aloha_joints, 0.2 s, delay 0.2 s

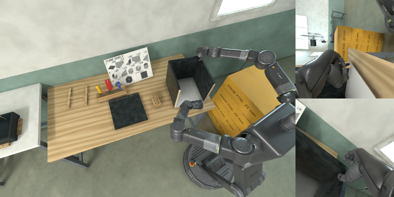R joints 103 17 -118 57 66 -52 71, 724 -180 1070, 19 -7 -98, 94 -27 20, 47, tips 15 16 125, 21 78 125, 4 78 125, -12 78 121, -28 80 109. L joints 67 33 -103 85 -38 32 38, 437 3 838, 44 -51 -74, 69 72 -9, 0, tips 17 -36 106, 19 -53 108, 7 -44 67, -10 -42 60, -22 -40 54. Torso joints 360. Base. Camera 99 691 2033, 44 -25 -86, -52 -85 -2
[1.174, 0.583, -1.801, 1.476, -0.661, 0.557, 0.671, 0.00, 0.017, -0.036, 0.106, 0.019, -0.053, 0.108, 0.007, -0.044, 0.067, -0.010, -0.042, 0.060, -0.022, -0.040, 0.054, 1.792, 0.299, -2.056, 0.987, 1.154, -0.912, 1.247, 0.49, 0.015, 0.016, 0.125, 0.021, 0.078, 0.125, 0.004, 0.078, 0.125, -0.012, 0.078, 0.121, -0.028, 0.080, 0.109, 0.360, 0.000, 0.000, 0.000]

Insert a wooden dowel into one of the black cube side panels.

[1.099, 0.584, -1.686, 1.501, -0.717, 0.591, 0.389, 0.00, 0.018, -0.037, 0.105, 0.019, -0.051, 0.107, 0.007, -0.044, 0.067, -0.010, -0.042, 0.060, -0.022, -0.040, 0.055, 1.783, 0.303, -2.059, 0.995, 1.141, -0.907, 1.261, 0.49, 0.015, 0.016, 0.125, 0.021, 0.078, 0.125, 0.004, 0.078, 0.125, -0.012, 0.078, 0.121, -0.028, 0.081, 0.109, 0.360, 0.000, 0.000, 0.000]
